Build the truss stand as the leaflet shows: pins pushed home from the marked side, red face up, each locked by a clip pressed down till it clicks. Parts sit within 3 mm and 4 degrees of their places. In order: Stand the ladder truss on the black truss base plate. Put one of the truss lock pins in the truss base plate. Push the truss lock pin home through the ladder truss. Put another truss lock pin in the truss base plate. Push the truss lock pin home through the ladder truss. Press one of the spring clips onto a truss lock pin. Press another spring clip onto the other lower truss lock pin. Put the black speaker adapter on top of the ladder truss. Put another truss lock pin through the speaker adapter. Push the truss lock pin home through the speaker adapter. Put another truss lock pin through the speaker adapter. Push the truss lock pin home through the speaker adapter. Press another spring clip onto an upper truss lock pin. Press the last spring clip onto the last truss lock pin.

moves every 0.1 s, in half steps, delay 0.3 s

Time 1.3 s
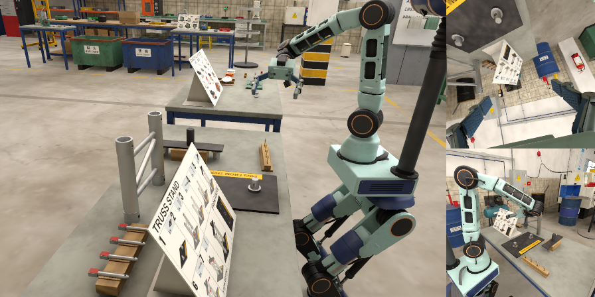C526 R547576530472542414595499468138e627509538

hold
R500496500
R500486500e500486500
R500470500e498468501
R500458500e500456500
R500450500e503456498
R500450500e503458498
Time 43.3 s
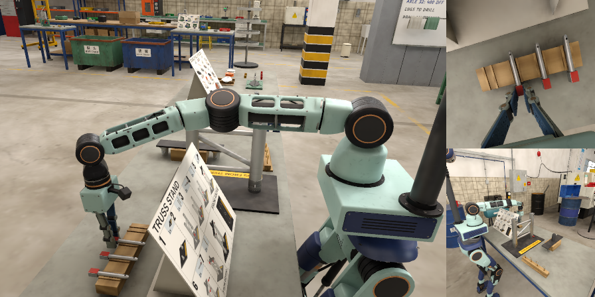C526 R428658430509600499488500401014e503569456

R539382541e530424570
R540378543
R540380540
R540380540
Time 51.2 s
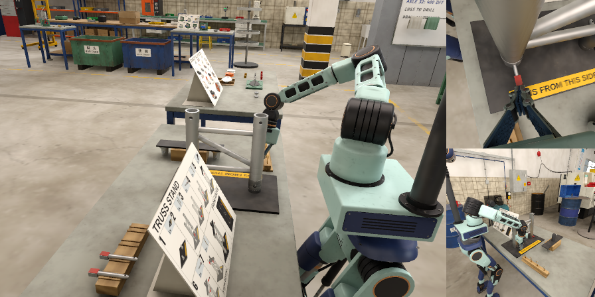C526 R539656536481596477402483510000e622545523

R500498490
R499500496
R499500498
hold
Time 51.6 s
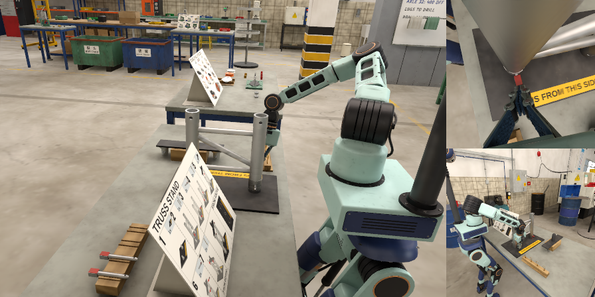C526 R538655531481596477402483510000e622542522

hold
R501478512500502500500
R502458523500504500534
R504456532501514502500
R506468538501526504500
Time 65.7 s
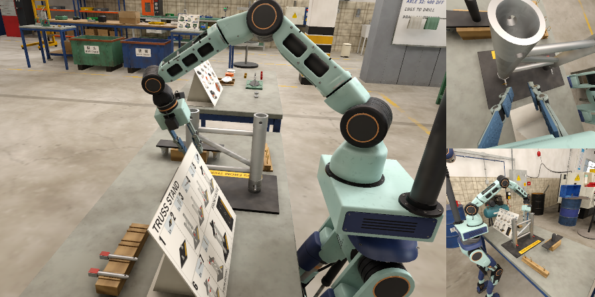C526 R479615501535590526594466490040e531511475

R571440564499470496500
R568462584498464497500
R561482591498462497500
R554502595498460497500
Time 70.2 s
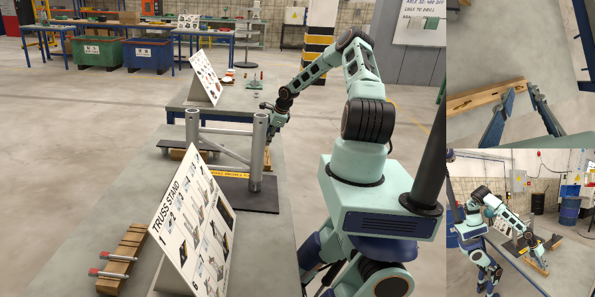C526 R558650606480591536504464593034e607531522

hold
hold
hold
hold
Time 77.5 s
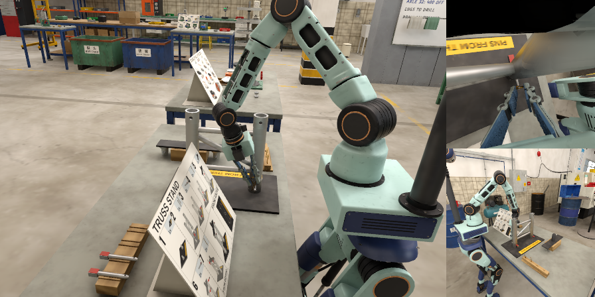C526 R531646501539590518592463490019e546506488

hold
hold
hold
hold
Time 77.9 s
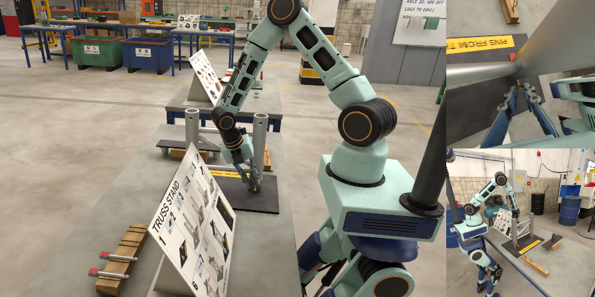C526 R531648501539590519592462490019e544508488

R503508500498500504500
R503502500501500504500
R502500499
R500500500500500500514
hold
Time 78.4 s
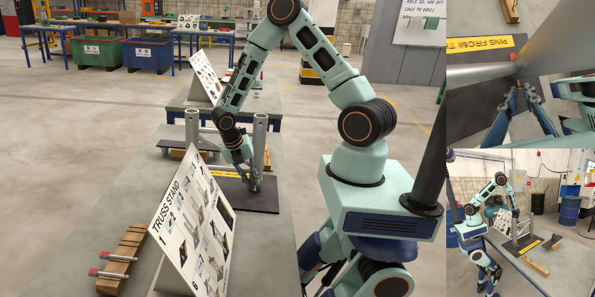C526 R531648501539590519592462490019e544508488

hold
hold
R499494498
R491476494e513488498
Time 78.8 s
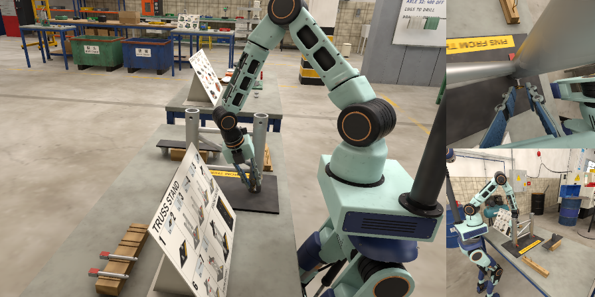C526 R531648501538590520592463490032e545507488

R480452490500500500540e522476489
R474430492500500500540e529462478
R471414492500500500540e536456471
R471402494e539456468
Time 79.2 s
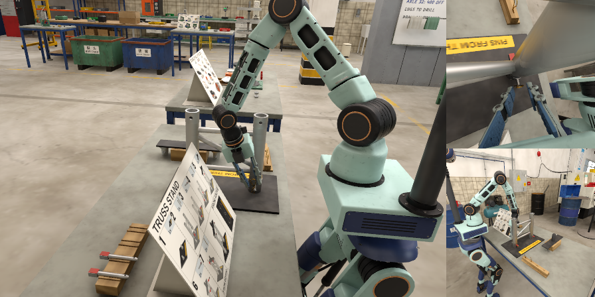C526 R530646500538590519593463490033e546506487

R473398498e539460465
R472396499e536464465
R473398500500500497500e530470467
R469398508502496499500e528474471
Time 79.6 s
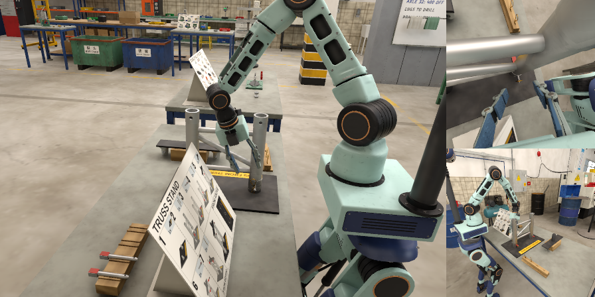C526 R524628499537591520593464490072e553497481

R466402518500492500500
R464408535498486501500
R460418550498480504500
R459434569498474507500
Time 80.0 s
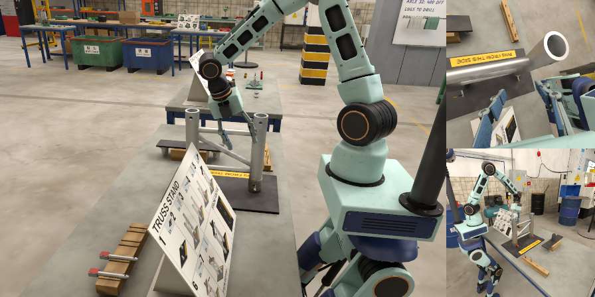C526 R518605499537591521593464491075e561489473

R459452581499468508500
R462472589500464510500
R467490590498464511500e513510530
R469502591498464511500
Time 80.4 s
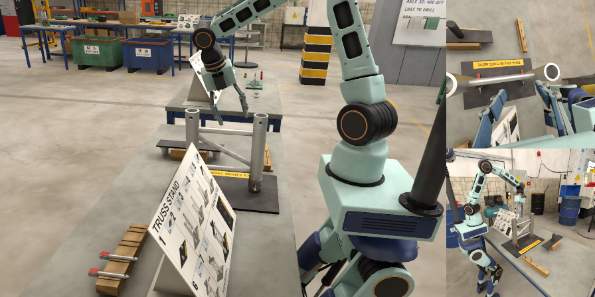C526 R510587509530592524594468505075e565487471

R471510592498464511500
R472512589500464513500
R471512587500466513500
R472514589500464513500
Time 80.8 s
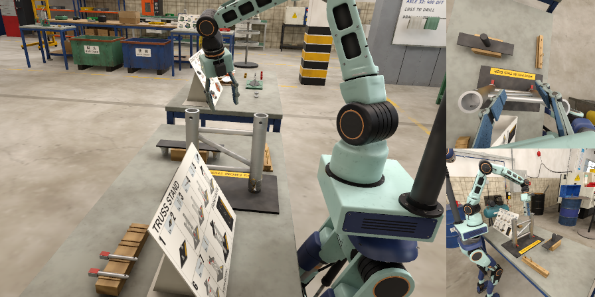C526 R502584528516594529592475531075e568489477

R471516587498464511500e516530558
R471516584500464513500e517538562
R471520582500466513500
R472526576500464513500
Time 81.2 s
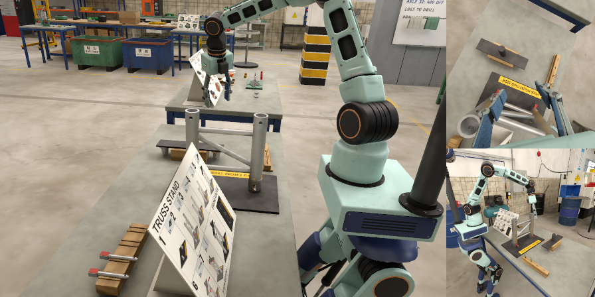C526 R496586548500595530582483554075e569493487

R472534569500464513500
R472542559500464513500
R470548550498464511500
R470554543498466511500
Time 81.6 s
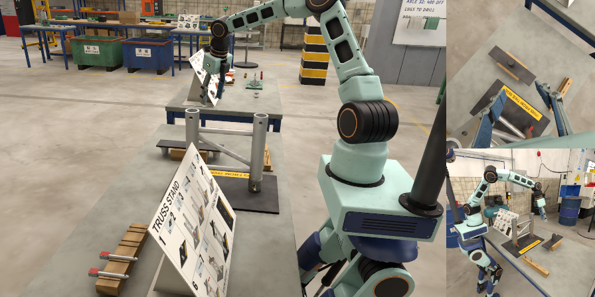C526 R490590566485595526566490575075e572503500

R471562534500466513500
R470570527500464513500
R472574519498464511500e506586548
R471578512498468511500
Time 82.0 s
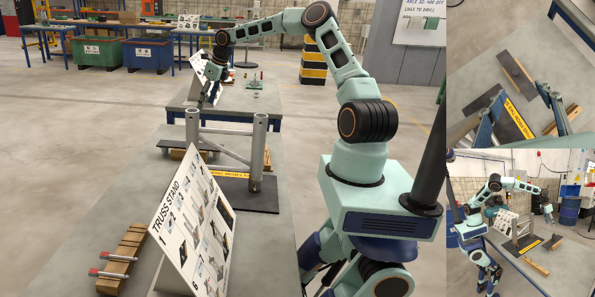C526 R484600577471594519544495590075e573517513

R475574506498474511500
R478556501500482507500
R483540500500492503500
R488528501501498502500
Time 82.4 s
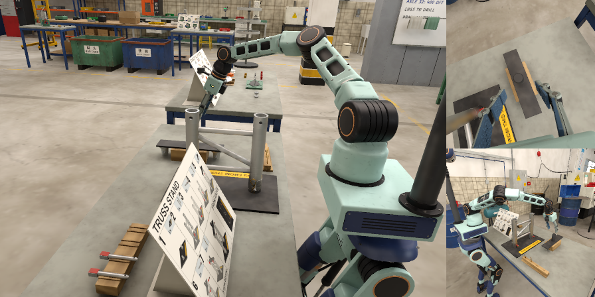C526 R479616582460591509520499598075e574535523

R491522502
hold
R497502500500500500500
hold
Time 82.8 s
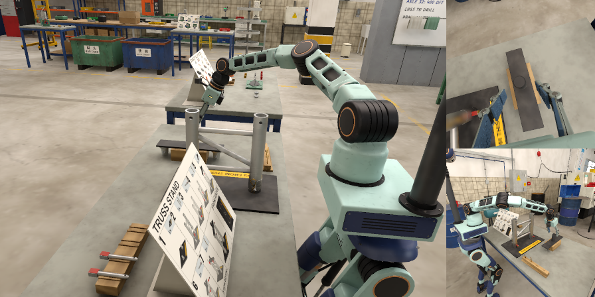C526 R475626583456590505511500599075e571544525

hold
hold
R491518502500500500477
R481536502
R476548501
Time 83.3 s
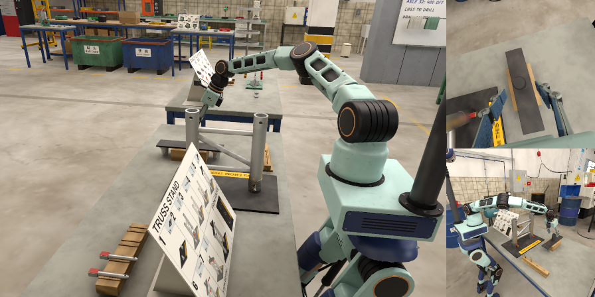C526 R474627583456590505511500599075e571545525

R477544502
R483536500
R487526500
R493514500502500499500
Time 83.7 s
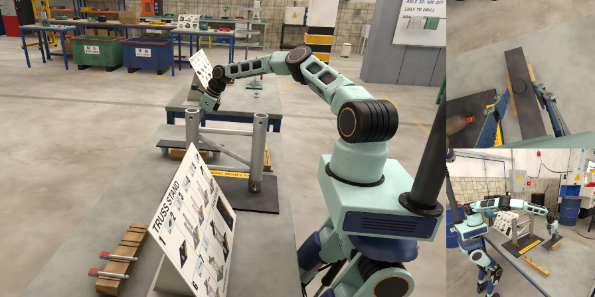C526 R471634583456590505511500599053e567550525

hold
hold
R500500500500500500460
R501500502500500500460
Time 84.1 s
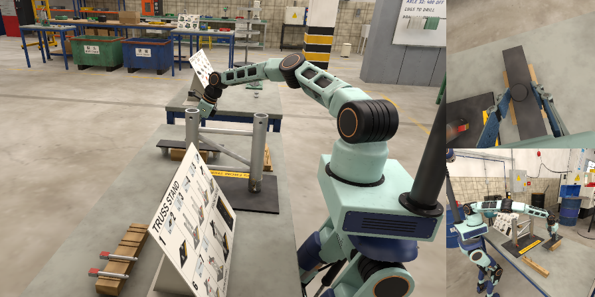C526 R468640583457590505511500599052e563554525

R500500500500500500460
R500500500500500500460
R500500500500500500465
hold
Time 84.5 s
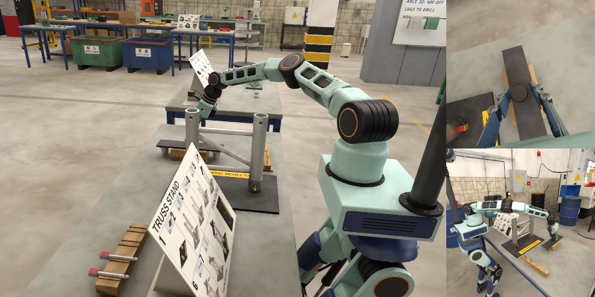C526 R468640583457590505511500599045e563555525

hold
hold
R500474500
R500448500
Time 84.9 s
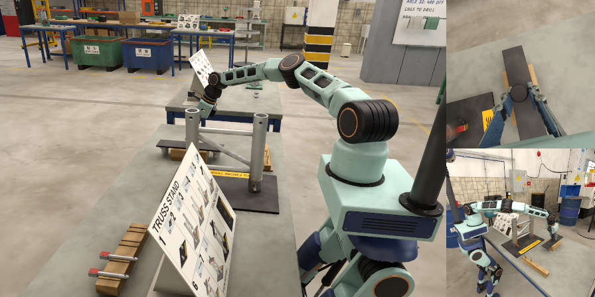C526 R468640583457590505511500599034e563554525

R498416501
R505400496e516450495
R519402478
R534410459
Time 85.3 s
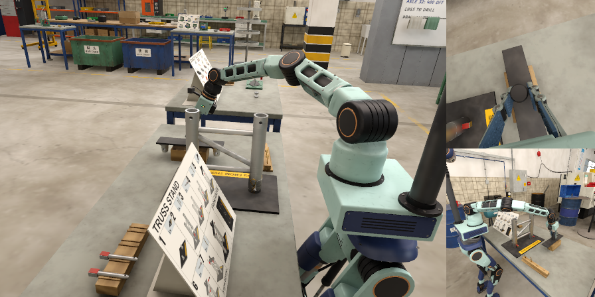C526 R468634583457590505511500599034e563552525

R542416446
R541416439498498501500
R539416435
R535414433
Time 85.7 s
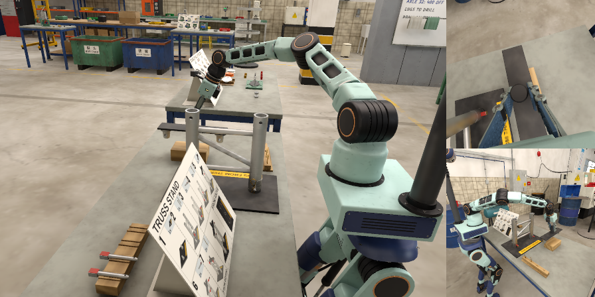C526 R472615577457590506511499599034e570538523

R531414434e547432462
R525416434
R525414434
R524414432
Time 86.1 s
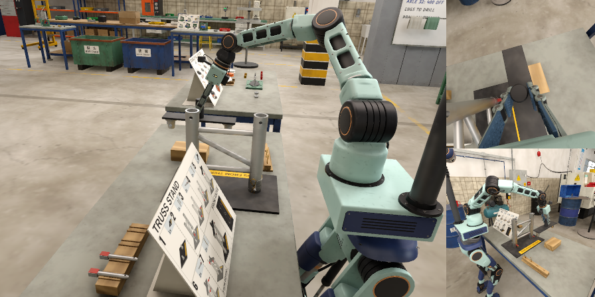C526 R480598563456590505511500599034e583519516

R524414432
R527416432
R532418433e539452443
R538422431
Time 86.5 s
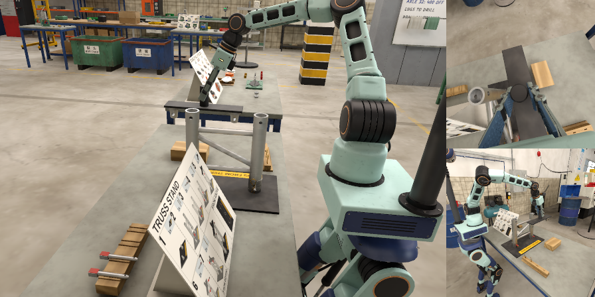C526 R485581548457590505511500599034e591505506

R547426429
R551436429
R555444431
R556456438e553478435
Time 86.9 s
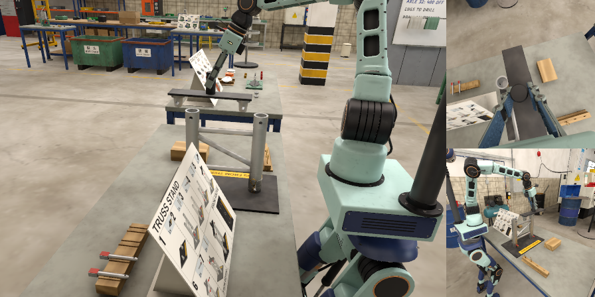C526 R492565534457590505511500599034e599493492

R542480456
R528500474
R512512489
R503512498
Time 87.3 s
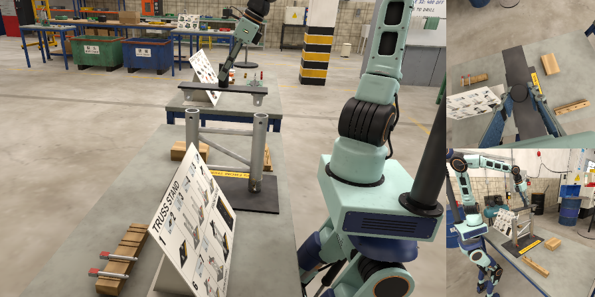C526 R504556519457590505511499599034e610486475

hold
R501496502
hold
hold
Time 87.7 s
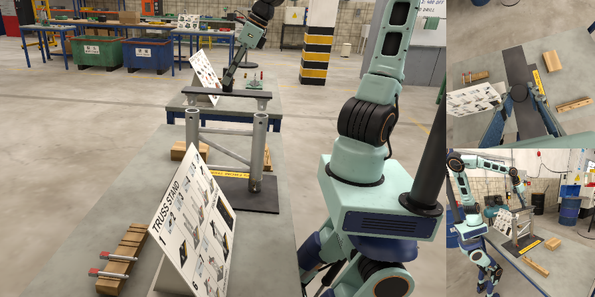C526 R506560517457590504510500599034e613486473

hold
R502510499
R502526499503500500500
R502538499
R502538499
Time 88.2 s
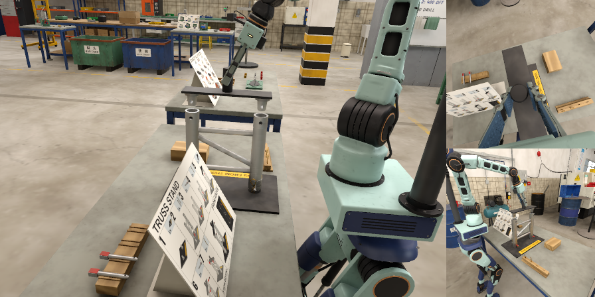C526 R506560517457590504510500599034e613486473

R502536499499500498500
R502528499
R502520499
R503514500
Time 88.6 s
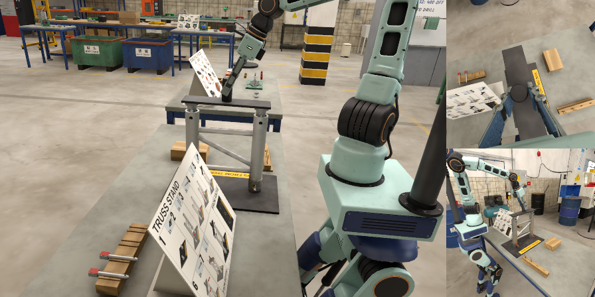C526 R506569517457590505510499599034e613486474

R502506499
hold
hold
R502498499
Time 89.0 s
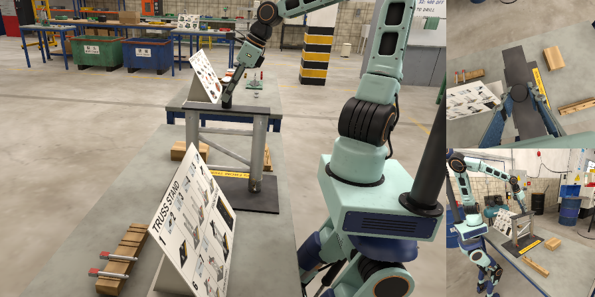C526 R506574517457590505510499599034e612486476

R500500500500500500518
hold
hold
hold
R503496500
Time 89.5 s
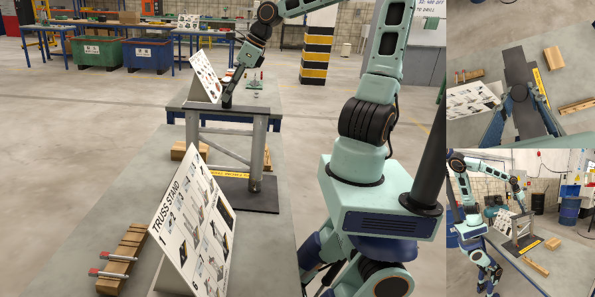C526 R506574517457590505510499599036e612486476

R512476499
R523452498501500502486
R530436497501496502500
R528434494503490500500
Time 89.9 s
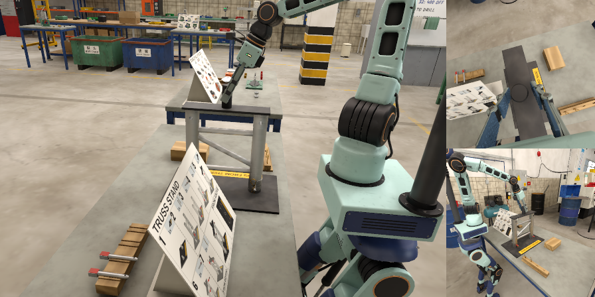C526 R506573517457590505510499599052e612486476

R511452494507480502500
R494474492509470506500
R486488491510466507500
R486488491513464508500
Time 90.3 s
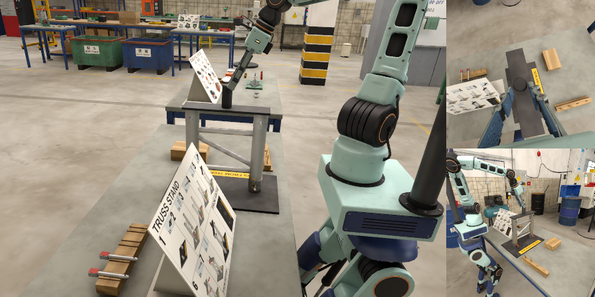C526 R512561516456590505507498600038e619487472

R486490488513466508500
R484494485512466506500
R481498482511464504500
R479502478511464504500
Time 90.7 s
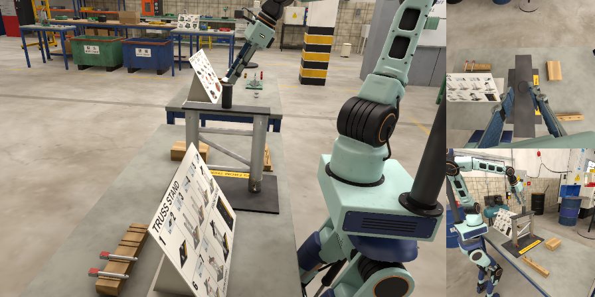C526 R510557514451587502484489598038e624491478

R476506475511464504500
R476510471511464504500
R472514466511464504500
R471518464511466504500
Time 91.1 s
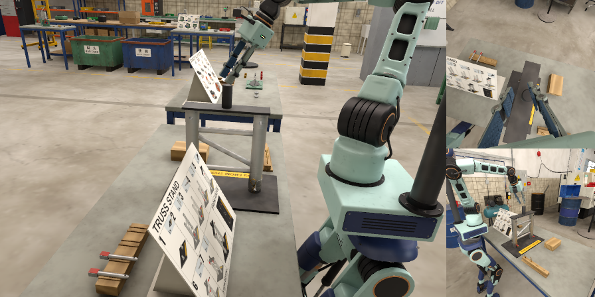C526 R506556510448586496459480589038e625496485

R469522458510466503500
R466526455511464502500
R464530452511464502500
R464534449511464502500
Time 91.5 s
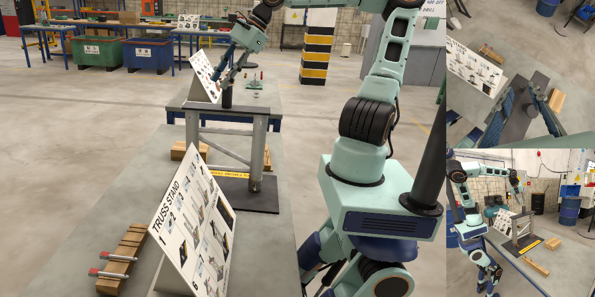C526 R500559503448585489438471573038e622500493

R463538445510464500500
R461540445512464499500
R459538443511466502500
R459538443511466502500
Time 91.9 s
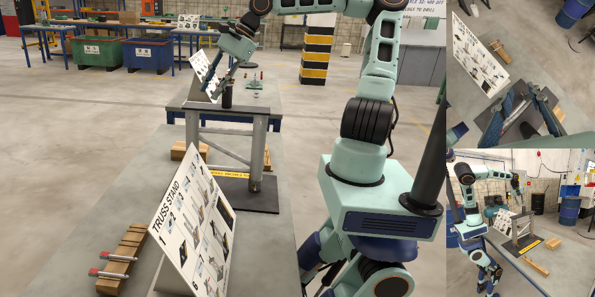C526 R492565493451586482421466551038e614503500

R461540445510464500500
R464536449510466500500
R480522470506480501500
R494506489503494500500
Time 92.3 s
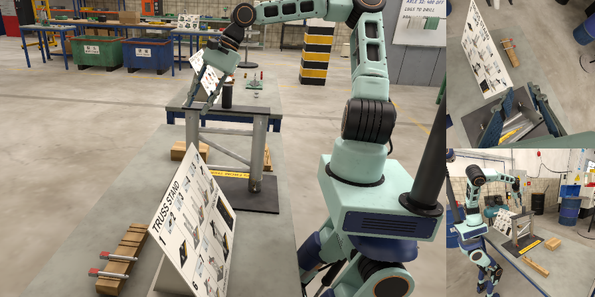C526 R483574481457587477411463525038e600505506

hold
hold
R483516478504486502500
R468534454508470501500
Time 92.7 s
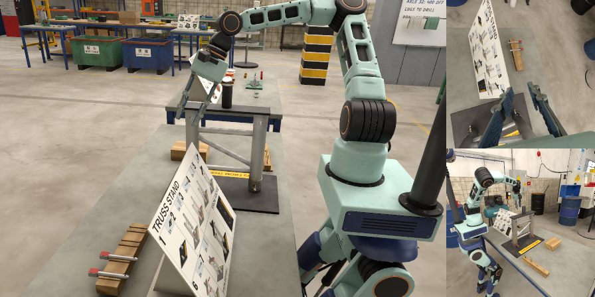C526 R478579474462589475408463508038e591507508

R458542444512464499500
R461540445512464499500
R462538443511464502500
R459540443511466502500
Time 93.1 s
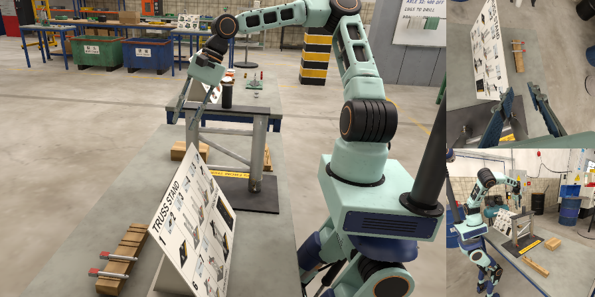C526 R475583469464590474408462497038e584509509

R459542443511466502500
R459544443511466502500
R458546441512464499500
R457550440512464499500
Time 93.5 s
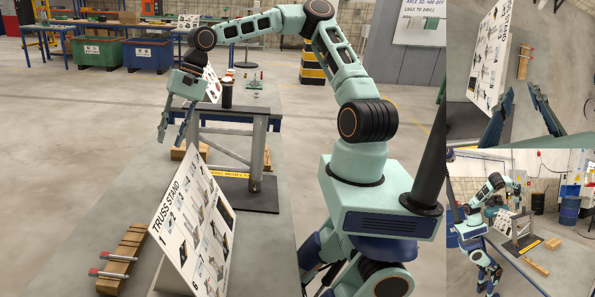C526 R466591457472592473412464469038e566513508

R456552438513466500500
R459552439514466499500
R457554437513466498500
R453560435513466498500e417550440
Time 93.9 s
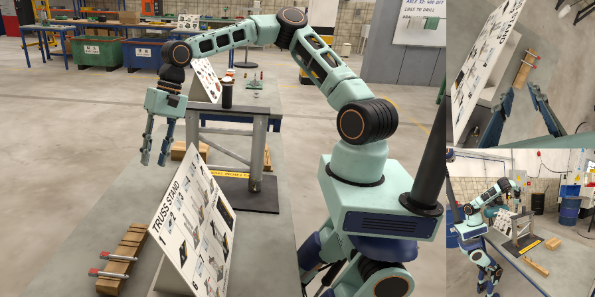C526 R456602444480595474424469444038e546520503

R453562435514466499500e418554431
R454562432516466498500e425554421
R454562432516468498500
R453566431516466498500
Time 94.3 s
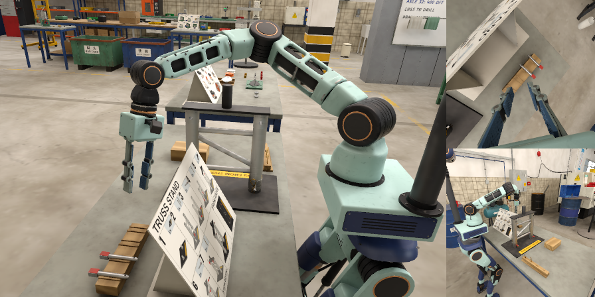C526 R446614431489597480440477423038e527530491

R452566433514466499500
R452566433513468498500
R453564438513470498500
R461558445513474500500
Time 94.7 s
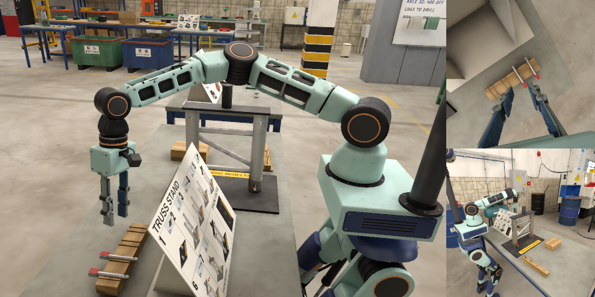C526 R436628416496599489462488408038e511543471

R475546464507482502500
R485536484502492503500
R490528497501498502500
R497522500
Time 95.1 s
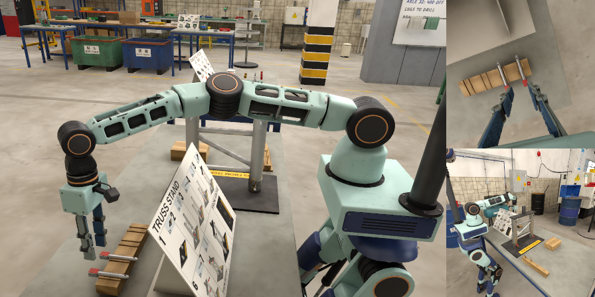C526 R426641403501600498484498401038e503558444

R499512498
hold
hold
R500500500
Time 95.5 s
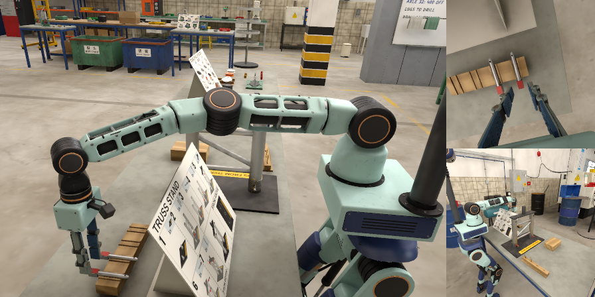C526 R425648400501600500488500401038e502564438

hold
hold
R500522500498500501494
R500542500
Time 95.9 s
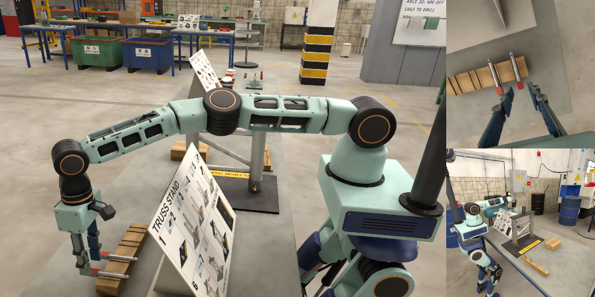C526 R425649400500600500488500401038e502564438

R501546502
R500532500
R502518499
hold
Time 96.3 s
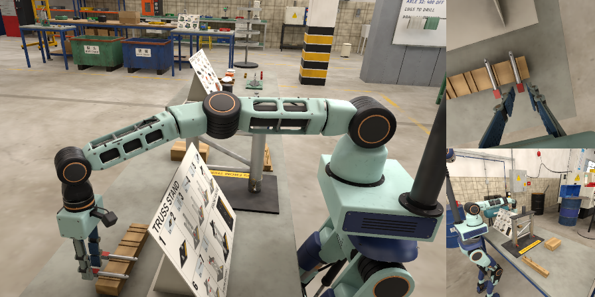C526 R424654401500600499488499401032e502566438

hold
R500500500501498502468
hold
R500500500500500500500
